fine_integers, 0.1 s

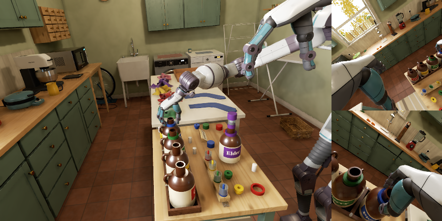R 886 -154 146, 1 -2 -100, 100 0 1, 50, tips 22 19 154, 34 88 155, 9 90 155. L 650 378 550, 0 -1 -100, -100 0 0, 119, tips 22 14 152, 30 -130 154, 6 -130 154. Camera 925 804 664, -2 -91 -42, -100 6 -8
88622,-15425,14616,22037,22129,-134,5030,2212,1855,15354,3379,8844,15468,868,9006,15477,65032,37756,55011,22200,-22204,94,11900,2152,1370,15189,2989,-12967,15357,579,-13016,15447

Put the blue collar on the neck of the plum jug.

88623,-15425,14816,22038,22128,-131,5094,2212,1755,15354,3379,8944,15468,868,9106,15477,65055,37758,55012,22199,-22204,96,11900,2152,1370,15189,2989,-12967,15357,579,-13016,15447
